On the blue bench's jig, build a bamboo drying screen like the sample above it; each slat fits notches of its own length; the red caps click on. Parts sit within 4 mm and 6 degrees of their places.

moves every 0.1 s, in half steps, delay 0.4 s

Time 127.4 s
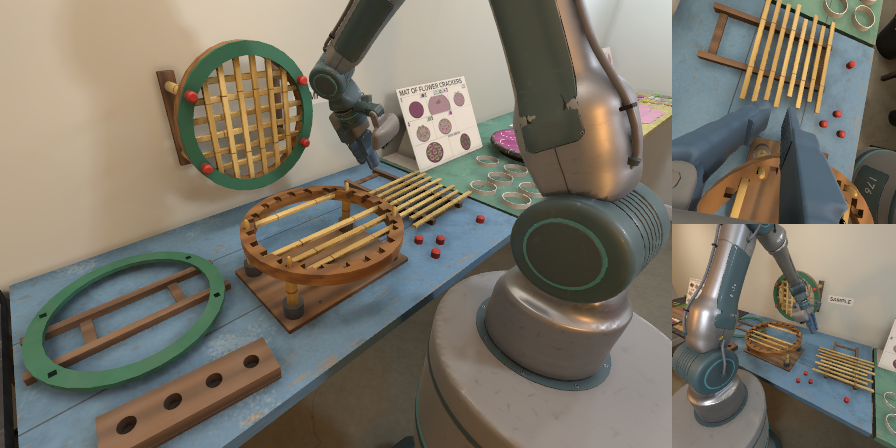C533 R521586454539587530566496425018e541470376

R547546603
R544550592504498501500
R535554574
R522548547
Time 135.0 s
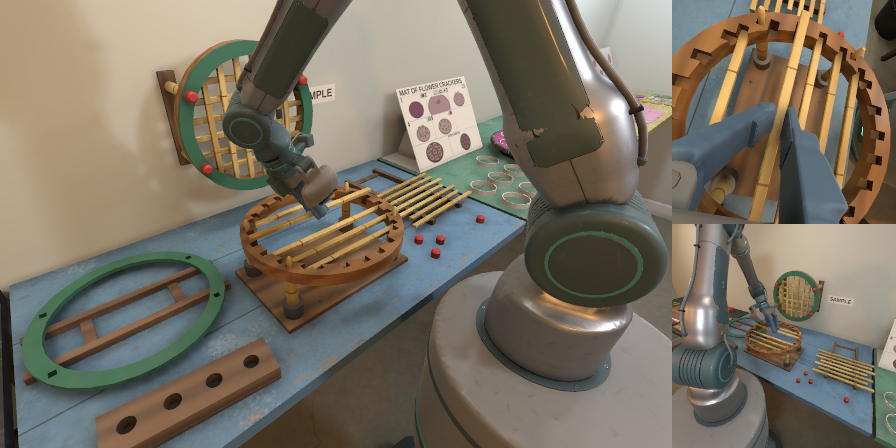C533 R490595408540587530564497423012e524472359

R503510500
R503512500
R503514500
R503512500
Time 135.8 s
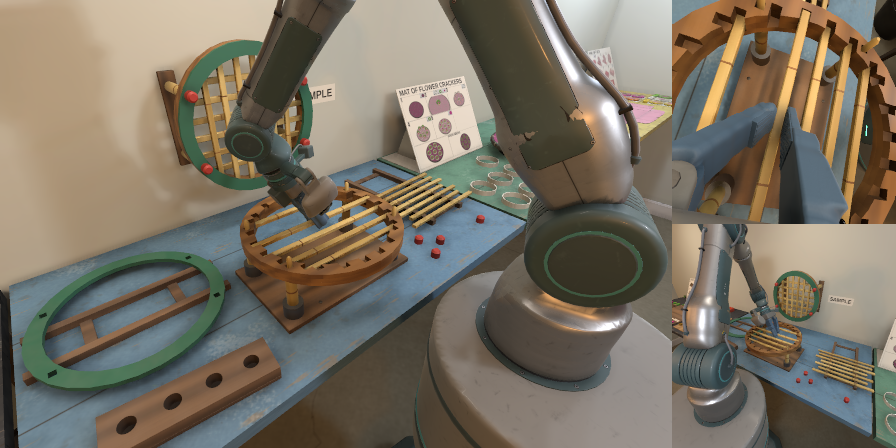C533 R490600408541586529564495423012e520474361

R501498498500500500510
R501498498500500500503
hold
R504494498
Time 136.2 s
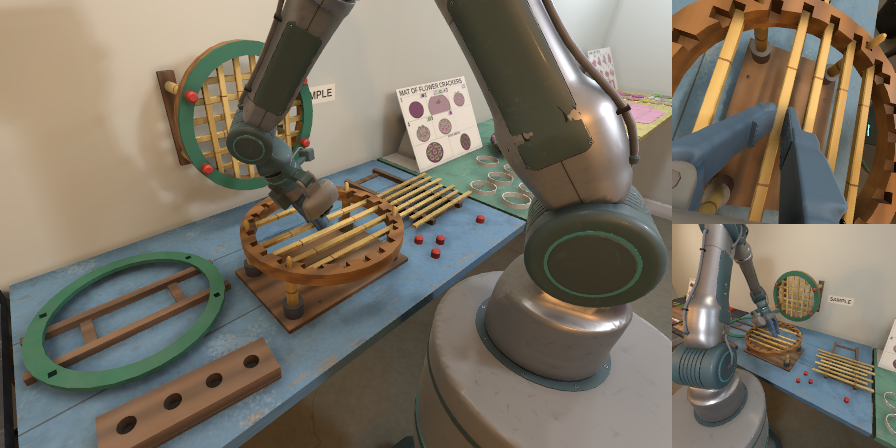C533 R490602408541587528564495423012e520475361

R504488498
R504476498
R504462498
R510442504500504500500
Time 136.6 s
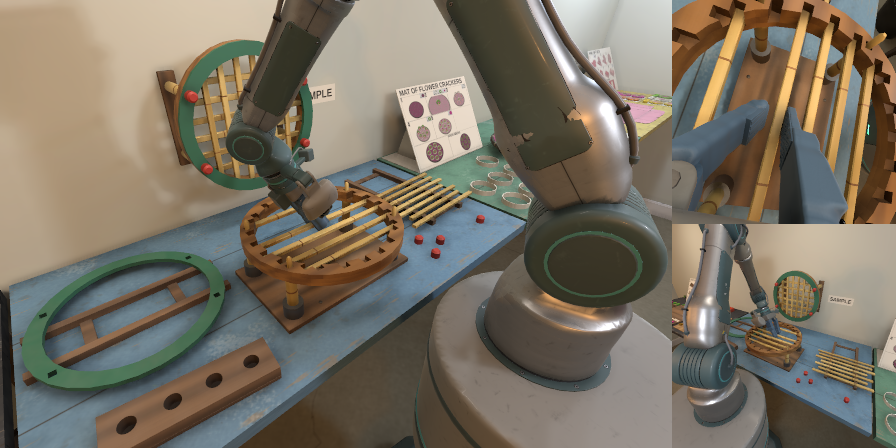C533 R490602408541587528564495423016e520475361

R521430510500510500500
R540436524500528500500
R559448535503544500500
R564466538503556500500
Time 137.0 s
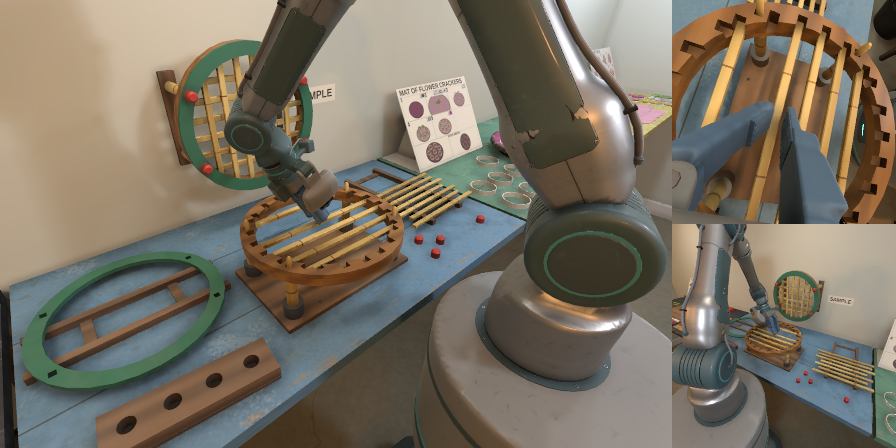C533 R490598408541587528564495423015e523473360

R563480534501560498503
R561490535501560498500
R561494535502560501500
R559498533502560500500
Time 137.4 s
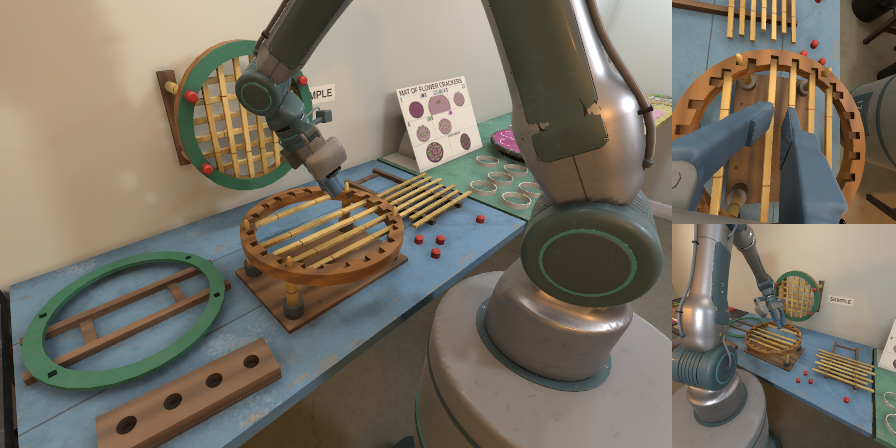C533 R500584414546587518543496410015e531468360

R560500534502560498500
R558502535502560498500
R557504535502562500500
R556506534502560499500
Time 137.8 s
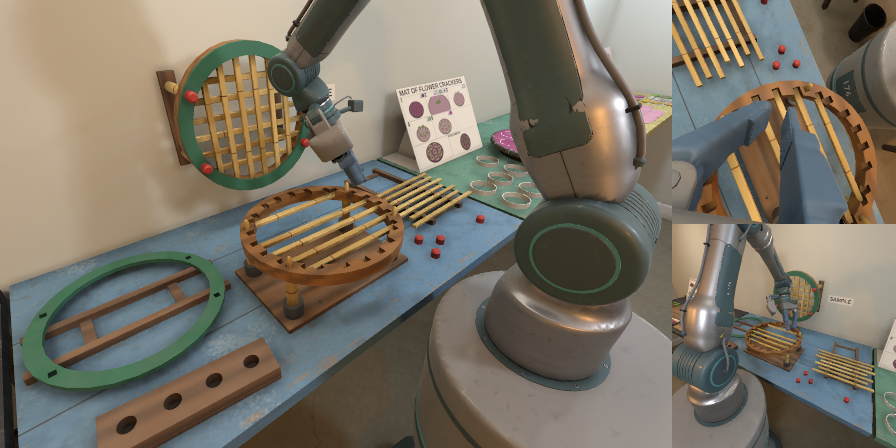C533 R512582422549587496499496400018e535470369

R556508533501560497500
R554510533502560499500
R554512535502560499500
R553512535501560499500
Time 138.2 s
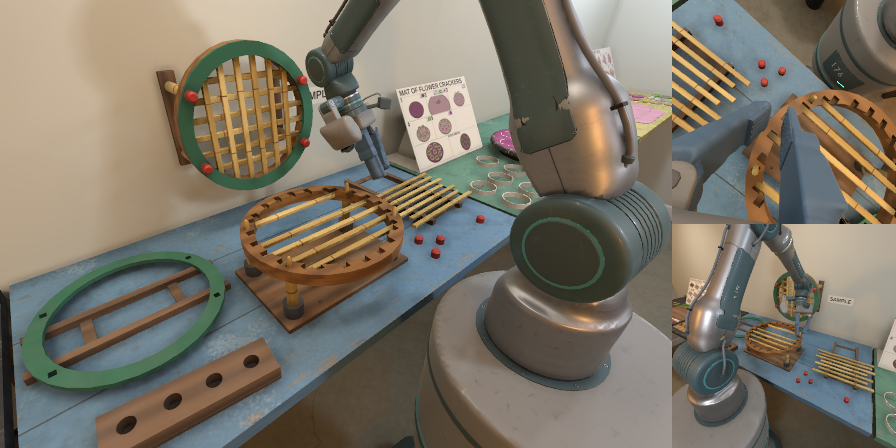C533 R525583430543587475454497411018e540473380

R551514535501560498500
R552514534501560498500
R550514534501560498500
R549516537501560498500
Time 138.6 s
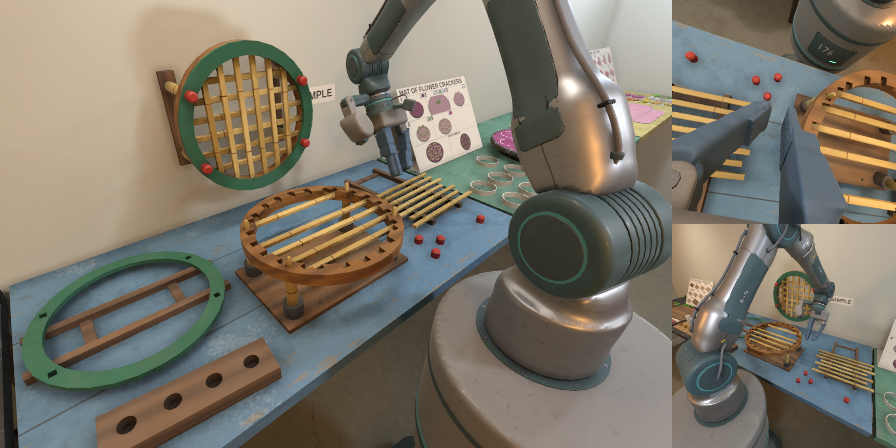C533 R536586438528587458419498441018e548477390

R549518536500560498500
R548520536502560498500
R548520536502560498500
R549520536500560500500
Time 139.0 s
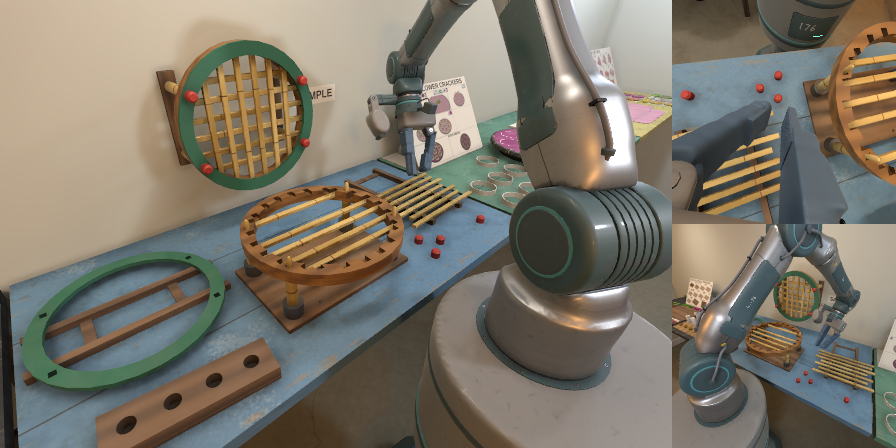C533 R547589446507586450401498483018e558481399

R548524538500560500500
R549528541501558497500
R552532541501556497500
R552540540502544499500
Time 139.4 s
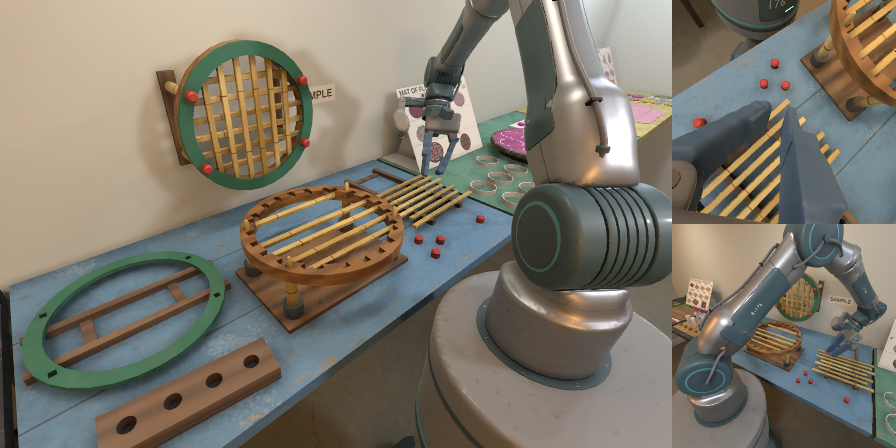C533 R558594455485586452404499529018e569485405

R549544535502528499500
R529540522501514499500
R510530507
R501516499
